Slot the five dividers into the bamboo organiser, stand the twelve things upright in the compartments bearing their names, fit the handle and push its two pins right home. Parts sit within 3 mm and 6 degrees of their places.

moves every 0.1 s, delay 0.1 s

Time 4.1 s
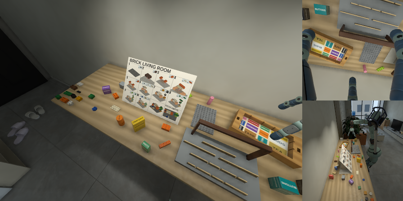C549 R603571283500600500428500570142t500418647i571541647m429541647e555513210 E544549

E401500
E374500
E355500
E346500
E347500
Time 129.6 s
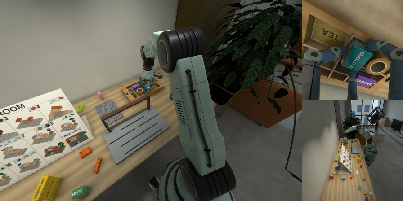C549 R495633394497600499417497444061t500473646i538521646m461522646e520535319 E464549

Ri496498500m504498500
Rt500498500m506497500
hold
hold
Ri499500500
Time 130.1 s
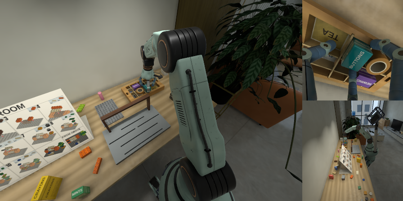C549 R495633394497600499417497444073t500456647i539522646m461522646e520535319 E464549

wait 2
R497488500
R494475499
R489463495
R485458489500499500500t500505500i496498500m504497500
R478460481500497500500
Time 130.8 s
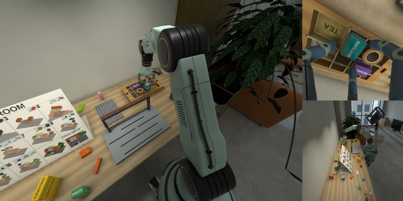C549 R492623394497600499417497444073t500456647i539522646m462522647e520532316 E464549

R473468472499495500500t500505500i496497500m504497500
R471480465499493500500t500505500i496497500m504498500
R470491460500492500500t500504500i496497500m504498500
R469500458500492500500t500501500i499500500m501500500
R469504457499492500500t500506498i492496498m508495498
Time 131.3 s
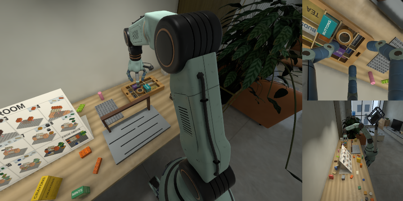C549 R478609377498600499423498436059t500464647i533519647m467519647e518524303 E464549

R469503458499492500500t500501500i499500500m501500500
R468500458500492500500t500506499i493496498m507496498
R467494459500492500500t500498501i501501501m498501501
R467490460499493500500
R466487461499493500500
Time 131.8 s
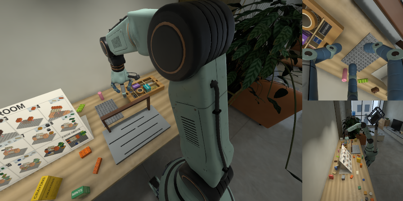C549 R460609354499600500434499425047t500468646i527516645m473516645e516520292 E464549

R466486462499492500500
R466487461499492501500
R467489461500492501500
R468490460500492500500
R468493459499492500500
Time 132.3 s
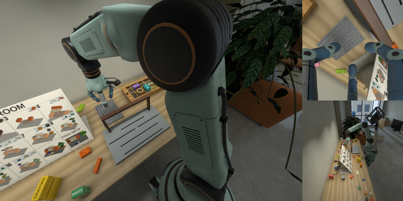C549 R442602332499600500445499416053t500465647i530518647m470517647e512518285 E464549

R468496459499492500500
R469498458499492500500
R469500456500492500500
R470502455500492501500
R471504456499492501500
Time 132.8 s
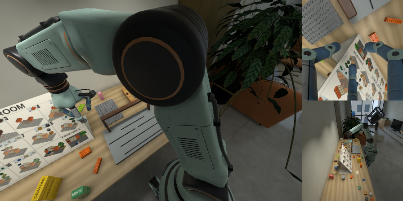C549 R424600309500600500459500409053t500465647i530518647m470517647e505520280 E464549

R473506457499492500500
R473509455500492500500
R474512455500492500500
R475514455499492500500
R476515455499492501500
